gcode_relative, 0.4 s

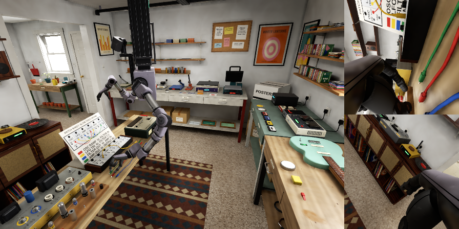R 459 -220 1172, 0 0 -100, 100 0 0, 96, tips 15 -12 123, 26 105 124, 5 106 125, -16 106 122, -40 102 103. L 261 530 864, 39 68 -62, -92 25 -31, 9, tips 15 -30 125, 22 -63 126, 5 -44 74, -11 -40 66, -27 -37 59. Base. Camera -82 1519 1678, -9 -92 -38, -99 11 -3

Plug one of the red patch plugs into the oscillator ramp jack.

T2 G91 G1 X4.3 Y1.0 Z-24.8 A0.4 B0.0 C2.9 S8.8
